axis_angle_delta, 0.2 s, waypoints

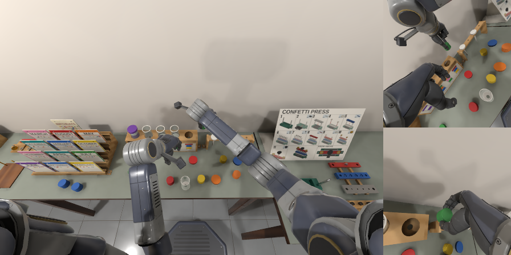R 598 -57 992, 0 0 -100, 91 -42 0, 31, tips 15 23 124, 24 69 125, 6 70 125, -10 43 56, -22 42 51. L 400 77 1030, 1 1 -100, -92 39 0, 57, tips 15 -10 125, 24 -83 126, 7 -82 126, -10 -40 66, -21 -39 59. Base. Head 0 52. Camera 108 0 1588, 61 0 -79, 0 -100 0

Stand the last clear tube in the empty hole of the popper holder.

right position: -0.6 3.6 1.4; rotation: -0.01 0.00 1.00 3.7; gripper: 1.6; thumb: 0.1 1.4 -0.3; index: 0.0 -0.5 -0.1; middle: 0.0 -0.7 -0.2; ring: 0.0 0.0 0.0; little: 0.0 0.0 0.0
left position: -2.6 -2.2 -1.9; rotation: -0.09 0.04 -1.00 7.0; gripper: 5.8; thumb: 0.0 0.1 0.0; index: 0.0 0.0 0.0; middle: 0.0 0.0 0.0; ring: 0.0 0.0 0.0; little: 0.0 0.0 0.0
base: 0.0 0.0 0.0
head: -0.1 -0.1
